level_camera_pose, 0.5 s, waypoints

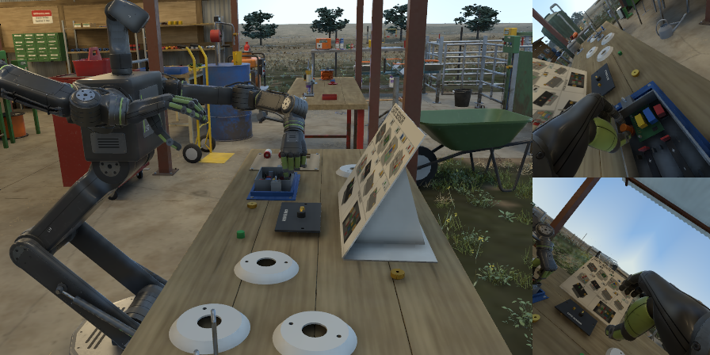R -181 216 1088, 69 72 11, 71 -70 10, 70, tips 15 5 125, 21 89 126, 4 89 125, -12 90 122, -27 91 108. L 51 424 1394, -3 100 -1, 9 2 100, 4, tips 17 -34 124, 16 -59 125, 7 -45 63, -10 -43 56, -22 -42 51. Base. Camera 460, -1 29 96, 100 3 0
R455554522569572511571430510070t500500500i500500500m500500500r500500500l500500500 L513606599497600499509502600004t500500500i500500500m500500500r500500500l500500500 B500500500

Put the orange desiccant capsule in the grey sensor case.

R455554522569572511571430510069 L513607598497600499509502600000t501488496i501510496l501501500
